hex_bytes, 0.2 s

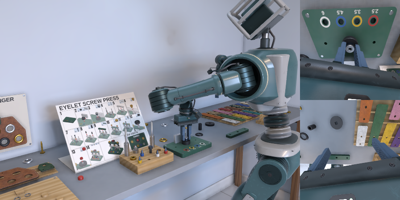R 427 347 1644, 1 100 0, 59 -1 81, 110. L 165 487 1282, 0 100 1, -92 0 -40, 22. Base. Camera 540, -1 22 98, 100 3 0

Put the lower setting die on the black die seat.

8008008008008008000007F68077F5800800800B39800800800
